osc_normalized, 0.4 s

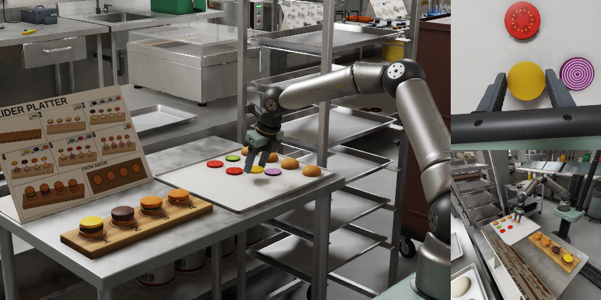R 713 -97 47, 35 0 -94, 1 -100 0, 50. Camera -555 1243 725, 68 -66 -32, -69 -72 0

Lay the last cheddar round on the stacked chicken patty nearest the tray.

[-0.001, 0.127, 0.062, 0.000, 0.000, 0.000, 0.09]
